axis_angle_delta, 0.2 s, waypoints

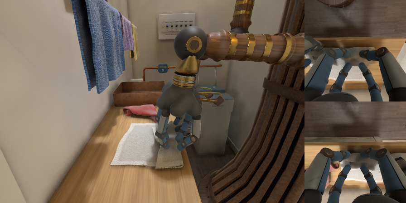R 477 96 897, 23 0 -97, 69 71 16, 49, tips 0 -33 179, 32 0 179, 1 36 179, -33 0 179. L 485 230 913, 14 0 -99, -70 71 -10, 38, tips 0 29 179, 29 0 179, 0 -29 178, -28 0 178. Base. Camera 534 632 1202, 3 -93 -36, -100 -2 -3

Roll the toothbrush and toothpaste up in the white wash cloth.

right position: 0.2 0.0 0.8; gripper: 5.0; thumb: 0.0 -0.3 0.0; index: 0.3 0.0 0.0; middle: 0.0 -0.1 0.0; ring: -0.3 0.0 0.0
left position: 0.1 0.3 0.6; rotation: -0.03 -1.00 0.00 1.2; gripper: 4.6; thumb: 0.0 0.4 0.0; index: 0.4 0.0 0.0; middle: 0.0 -0.4 0.0; ring: -0.5 0.0 0.0
base: 0.0 0.0 0.0
